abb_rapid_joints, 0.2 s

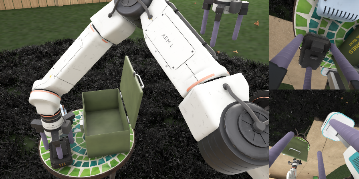R joints 133 29 72 102 93 106 -129, 509 -40 938, 0 0 -100, -30 -95 0, 116. L joints 118 4 -44 99 72 -51 -35, 496 561 592, 0 0 -100, 50 -87 0, 85. Torso joints 497. Camera -131 514 1254, 77 -29 -57, -35 -94 1
T_ROB_R: MoveAbsJ [132.9,28.7,72.5,102.1,93.2,106.3,-129.1], vmax, fine, tool0;
T_ROB_R: g_MoveTo 116.0;
T_ROB_L: MoveAbsJ [118.2,4.1,-44.4,99.3,72.5,-51.1,-34.6], vmax, fine, tool0;
T_ROB_L: g_MoveTo 85.2;
Set_torso [496.7];

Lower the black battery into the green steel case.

T_ROB_L: MoveAbsJ [122.6,1.1,-47.6,101.3,70.9,-55.5,-32.1], vmax, fine, tool0;
T_ROB_L: g_MoveTo 75.4;
